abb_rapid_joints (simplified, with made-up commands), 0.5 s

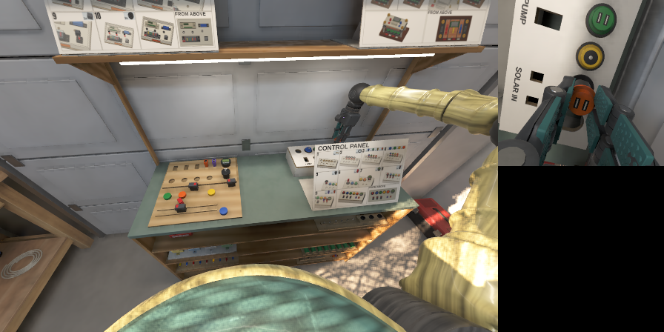R joints 121 60 45 76 -70 -77 -79, 796 -632 1003, 0 2 -100, 100 -8 0, 26. Torso joints 665. Base. Head -10 44. Camera 131 -16 1518, 71 -12 -69, -17 -98 0
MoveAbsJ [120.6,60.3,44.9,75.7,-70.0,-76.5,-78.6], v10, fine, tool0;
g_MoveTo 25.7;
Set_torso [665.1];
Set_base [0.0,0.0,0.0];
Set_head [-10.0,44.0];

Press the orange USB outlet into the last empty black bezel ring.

MoveAbsJ [120.0,60.3,44.4,75.3,-70.3,-75.7,-79.0], v30, fine, tool0;
g_MoveTo 14.6;
Set_base [-0.1,0.0,0.0];
